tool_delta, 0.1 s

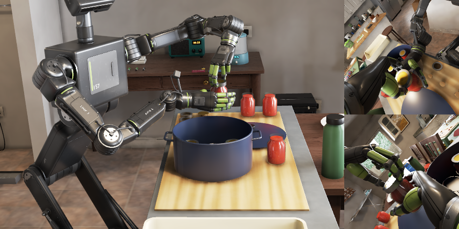R 164 609 1979, 69 9 72, 72 0 -70, 90, tips 15 -6 124, 21 98 125, 4 99 124, -12 96 121, -28 98 106. L 150 554 1966, -2 100 5, 48 -4 88, 49, tips 8 -15 124, 25 -79 126, 7 -80 126, -10 -43 56, -22 -41 51. Base. Camera 1634, -2 33 94, 100 5 0

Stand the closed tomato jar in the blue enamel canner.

R500500500500500500497t500503500i500500500m500498501r500501500l500500500 L500500498500500500485t509467492i498519497m499518495r500500500l501501501 B500500500
